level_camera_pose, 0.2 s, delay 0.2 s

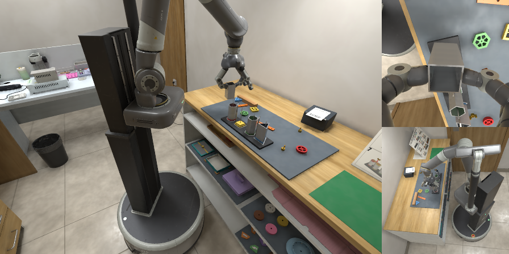R 200 409 941, 1 100 1, 97 -1 23, 34, tips 0 -30 158, 30 99 175, 0 27 160, -30 102 174. Base. Camera 605, -1 58 82, 100 2 0
R550602485501600501597499523034t500500500i500500500m500500500r500500500 B500500500

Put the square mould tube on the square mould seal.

R560598464500600501590500544020t500507497i500496501m500488495r500501499
